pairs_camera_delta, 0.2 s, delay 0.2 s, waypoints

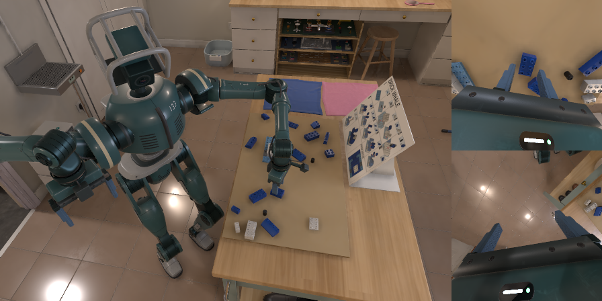R -337 141 770, 5 70 71, 74 -51 45, 110. L 202 138 1182, 5 69 72, -49 65 -58, 46. Base. Camera 1008, -5 -70 -71

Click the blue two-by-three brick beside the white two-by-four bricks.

R: position x=+0 y=-1 z=+0 | L: position x=+1 y=+18 z=+19 rotation rx=-0.3 ry=+0.2 rz=+0.1 | base forward=-1 left=+0 turn_left=+0.0
